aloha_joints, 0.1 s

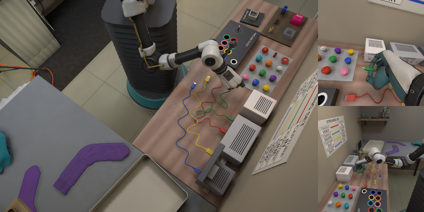R joints 15 26 109 12 -77 58, 538 -359 98, 30 30 -91, 73 -68 1, 1, tips 18 35 106, 21 56 108, 7 45 63, -10 43 56, -22 42 50. Torso joints 309. Base. Camera 369 -938 1012, -17 39 -91, 97 22 -9
[0.263, 0.450, 1.907, 0.217, -1.349, 1.017, 0.01, 0.018, 0.035, 0.106, 0.021, 0.056, 0.108, 0.007, 0.045, 0.063, -0.010, 0.043, 0.056, -0.022, 0.042, 0.050, 0.309, 0.000, 0.000, 0.000]

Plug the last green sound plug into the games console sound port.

[0.274, 0.377, 1.896, 0.034, -1.398, 1.144, 0.00, 0.020, 0.045, 0.101, 0.021, 0.045, 0.101, 0.007, 0.045, 0.063, -0.010, 0.043, 0.055, -0.022, 0.042, 0.050, 0.309, 0.000, 0.000, 0.000]
